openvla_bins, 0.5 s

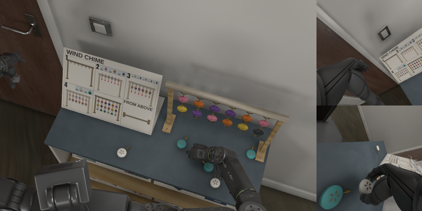R 163 200 1729, 10 4 99, -99 -9 10, 33, tips 12 16 104, 20 62 106, 6 62 105, -9 35 48, -18 34 43. L -468 -109 1413, 0 45 89, -15 88 -44, 81, tips 13 10 103, 18 -89 104, 3 -90 105, -11 -90 102, -24 -88 86. Base. Camera 2455, 0 -44 -90

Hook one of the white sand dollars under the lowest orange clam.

152 97 128 196 147 117 57 128 128 128 128 128 128 128 128 128 128 129 127 128 129 127 128 128 128 128 128 128 255 128 128 128 128 128 128 128 128 128 128 128 128 128 128 128 128 128 128
